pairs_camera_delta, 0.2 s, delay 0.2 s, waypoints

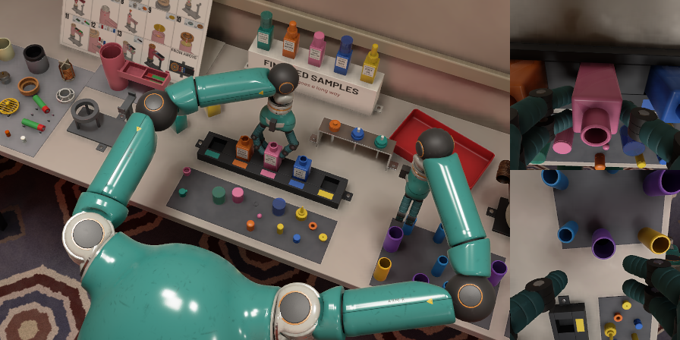R 351 82 1558, -3 55 83, -40 76 -52, 47, tips 0 -33 145, 12 31 147, -12 31 147. L 46 -51 1749, -8 68 73, 92 33 -21, 33, tips 0 26 145, 12 -24 146, -12 -24 147. Base. Camera 1520, 2 -55 -84

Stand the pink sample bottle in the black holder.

R: position x=+1 y=+0 z=+0 grip=+1 thumb thumb_x=+0 thumb_y=+0 thumb_z=+0 index index_x=+0 index_y=+1 index_z=+0 middle middle_x=+0 middle_y=+1 middle_z=+0 | L: position x=+0 y=+8 z=+12 rotation rx=-0.3 ry=-0.1 rz=-0.4 grip=-15 thumb thumb_x=+0 thumb_y=-16 thumb_z=-5 index index_x=+0 index_y=+13 index_z=-3 middle middle_x=+0 middle_y=+13 middle_z=-3 | base forward=+0 left=+0 turn_left=+0.0
